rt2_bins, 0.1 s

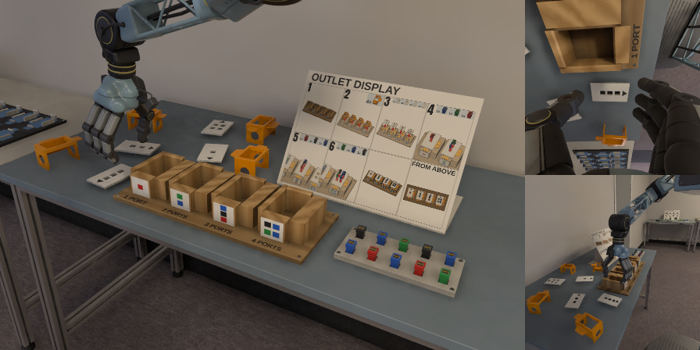R 428 163 122, -2 16 -99, -99 -13 0, 89, tips 0 -62 176, 30 51 178, 0 51 178, -30 51 178. Camera -120 -791 577, 66 60 -46, 68 -74 1

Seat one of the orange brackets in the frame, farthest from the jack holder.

0 125 142 127 124 126 151 126 128 131 128 128 128 128 128 128 128 128 128 128
